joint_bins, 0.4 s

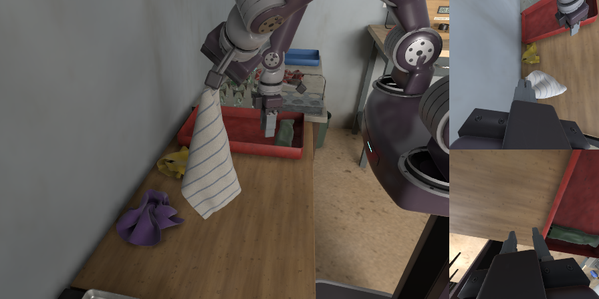R joints -6 26 26 110 0 18 -19, 395 -151 947, 0 0 -100, 43 -90 0, 35. L joints 4 -19 51 90 55 41 -150, 476 100 1187, 47 -50 -73, -79 13 -60, 3. Torso joints 780. Base. Camera 297 685 1419, 23 -81 -55, -97 -26 -2

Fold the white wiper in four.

128 128 128 128 128 128 128 94 128 128 128 128 128 128 128 0 128 128 128 128
